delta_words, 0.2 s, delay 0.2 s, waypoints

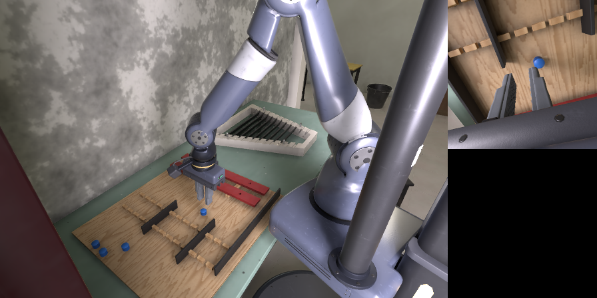R -68 507 555, -4 100 4, -80 -5 59, 20. Base. Camera 615, -1 53 85, 100 3 0

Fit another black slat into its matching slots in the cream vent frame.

R left 15 down 4 near 51 tipleft 1 B500501500
